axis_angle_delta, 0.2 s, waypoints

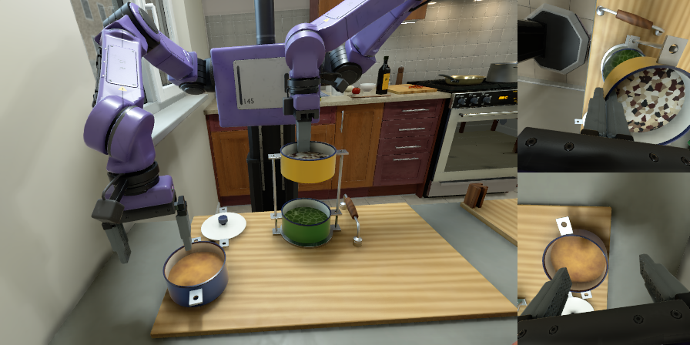R 622 -184 132, 0 0 -100, 29 -96 0, 94. L 373 91 222, 0 0 -100, 100 8 0, 5. Base. Camera 949 37 422, -90 -9 -42, -7 100 -6

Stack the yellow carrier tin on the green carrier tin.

right position: 0.0 0.0 0.0
left position: 0.0 0.0 -2.3; rotation: 0.12 -0.99 -0.02 0.5; gripper: 0.0
base: 0.0 0.0 0.0
